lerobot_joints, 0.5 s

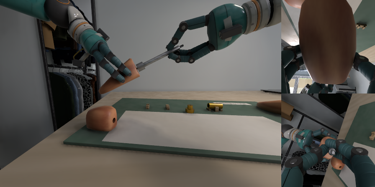R joints 163 93 -142 132 70 11 174, 495 -88 215, 44 86 -28, 39 -46 -80, 0, tips 0 -6 144, 12 3 145, -12 14 146. L joints 128 76 -95 109 -42 44 40, 496 43 144, -2 -72 -70, 100 -2 -1, 75, tips 0 47 145, 12 -46 146, -12 -43 147. Torso joints 346. Base. Head 0 10. Camera 183 0 143, 98 0 -18, 0 -100 0
{"right_j1.pos": 162.7, "right_j2.pos": 92.6, "right_j3.pos": -141.9, "right_j4.pos": 131.8, "right_j5.pos": 70.3, "right_j6.pos": 11.4, "right_j7.pos": 173.7, "right_grip.pos": 0, "right_thumb_x.pos": 0.0, "right_thumb_y.pos": -6.5, "right_thumb_z.pos": 144.4, "right_index_x.pos": 11.5, "right_index_y.pos": 2.8, "right_index_z.pos": 145.5, "right_middle_x.pos": -11.5, "right_middle_y.pos": 14.2, "right_middle_z.pos": 146.4, "left_j1.pos": 128.4, "left_j2.pos": 75.7, "left_j3.pos": -94.6, "left_j4.pos": 109.4, "left_j5.pos": -41.9, "left_j6.pos": 43.6, "left_j7.pos": 40.0, "left_grip.pos": 59, "left_thumb_x.pos": 0.0, "left_thumb_y.pos": 47.4, "left_thumb_z.pos": 145.0, "left_index_x.pos": 11.5, "left_index_y.pos": -45.8, "left_index_z.pos": 146.4, "left_middle_x.pos": -11.5, "left_middle_y.pos": -43.2, "left_middle_z.pos": 146.7, "t1.pos": 345.9, "forward.pos": 0.0, "left.pos": 0.0, "turn_left.pos": 0.0, "pan.pos": 0.0, "tilt.pos": 10.1}

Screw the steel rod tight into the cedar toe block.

{"right_j1.pos": 145.3, "right_j2.pos": 91.5, "right_j3.pos": -130.9, "right_j4.pos": 123.4, "right_j5.pos": 49.8, "right_j6.pos": 30.3, "right_j7.pos": 160.2, "right_grip.pos": 7, "right_thumb_x.pos": 0.0, "right_thumb_y.pos": -13.1, "right_thumb_z.pos": 144.3, "right_index_x.pos": 11.5, "right_index_y.pos": 9.6, "right_index_z.pos": 145.6, "right_middle_x.pos": -11.5, "right_middle_y.pos": 20.6, "right_middle_z.pos": 146.7, "left_j1.pos": 128.0, "left_j2.pos": 75.9, "left_j3.pos": -94.3, "left_j4.pos": 109.4, "left_j5.pos": -41.7, "left_j6.pos": 44.0, "left_j7.pos": 38.7, "left_grip.pos": 47, "left_thumb_x.pos": 0.0, "left_thumb_y.pos": 0.7, "left_thumb_z.pos": 131.4, "left_index_x.pos": 11.5, "left_index_y.pos": -7.1, "left_index_z.pos": 138.3, "left_middle_x.pos": -11.5, "left_middle_y.pos": -4.7, "left_middle_z.pos": 137.3, "t1.pos": 346.2, "forward.pos": 0.1, "left.pos": 0.0, "turn_left.pos": 0.0, "pan.pos": -0.1, "tilt.pos": 10.1}
